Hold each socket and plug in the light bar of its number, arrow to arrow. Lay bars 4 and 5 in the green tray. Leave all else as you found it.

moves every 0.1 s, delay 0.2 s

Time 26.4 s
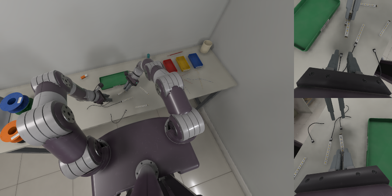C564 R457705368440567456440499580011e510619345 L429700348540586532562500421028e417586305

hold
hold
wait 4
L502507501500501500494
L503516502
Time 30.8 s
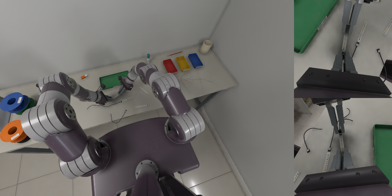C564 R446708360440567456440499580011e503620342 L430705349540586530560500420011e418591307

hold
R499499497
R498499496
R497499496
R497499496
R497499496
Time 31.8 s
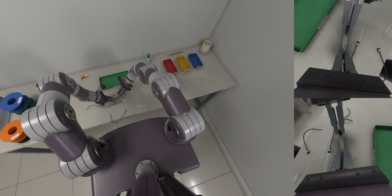C564 R445708359440567456440499580011e502619341 L430705349540587530560500420011e418591307

R496499495
hold
R497499496
hold
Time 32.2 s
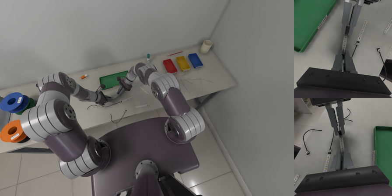C564 R445708359440567456440499580011e501619341 L430705349540587530560500420011e418591307

hold
R500499498
R503500500
R503500501
R503499501
hold
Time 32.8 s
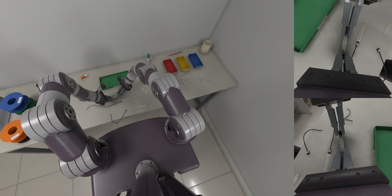C564 R445708359440566455440500580011e502620341 L430705349540586530560500420011e418591307

hold
hold
R502499500500500500517
hold
hold
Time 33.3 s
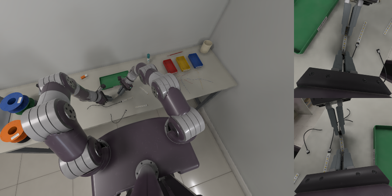C564 R446708360440566455440500580011e502620342 L431705350541586530560500420011e418591307

hold
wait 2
R504495501 L495498498500499500500
R510490505 L486495495500497500500
R514487507 L483496494500494500500
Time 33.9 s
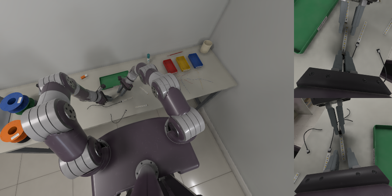C564 R446708360440566455440500580028e502620342 L430705350541586530560500420011e418591307

R514487506 L488501496500491500500
R511491503 L499507499500491500500
R506496501 L512511503500493500500
R502498500 L517512505500496501500
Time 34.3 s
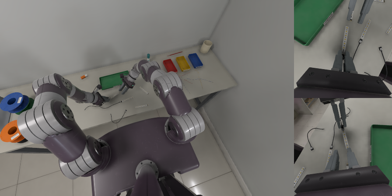C564 R451703363440566456440500580028e506615344 L424705348538586534568500426011e415592305

L513511504500498501500
L508508501500498500512
hold
L501500499501500500500
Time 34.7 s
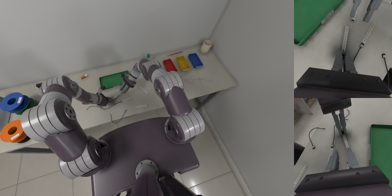C564 R452702363440566455440500580028e506615343 L430711350535586536572499430012e419596306

hold
hold
hold
hold
